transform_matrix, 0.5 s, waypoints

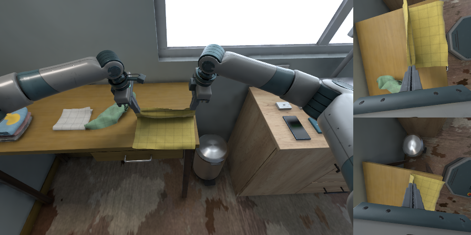R 659 -103 952, 18 13 -97, -98 1 -18, 2. L 671 145 934, 17 -14 -98, -99 0 -17, 2. Base. Head -3 49. Camera 134 -5 1488, 66 -3 -75, -5 -100 0
right matrix: 0.019 -0.984 0.177 0.659 -0.991 0.005 0.135 -0.103 -0.134 -0.178 -0.975 0.952; gripper: 0.002
left matrix: -0.027 -0.985 0.170 0.671 -0.990 0.003 -0.138 0.145 0.135 -0.172 -0.976 0.934; gripper: 0.002
base: 0.000 0.000 0.000
head: -0.050 0.851

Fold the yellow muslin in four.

right matrix: 0.019 -0.984 0.179 0.662 -0.991 0.005 0.133 -0.099 -0.132 -0.180 -0.975 0.952; gripper: 0.000
left matrix: -0.026 -0.985 0.173 0.674 -0.991 0.002 -0.137 0.148 0.135 -0.174 -0.975 0.934; gripper: 0.000
base: -0.001 -0.001 0.001
